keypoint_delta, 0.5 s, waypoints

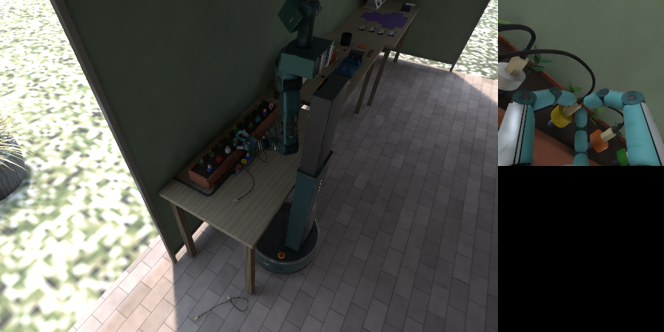R -99 1193 1365, -84 -2 54, 52 -27 81, 16, tips 0 -19 138, 12 7 135, -13 8 136. Base. Camera 2154, -1 73 68, 100 1 0

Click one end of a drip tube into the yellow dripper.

R502498500494504489508497510t500498497i508504502m492505501 B500500500
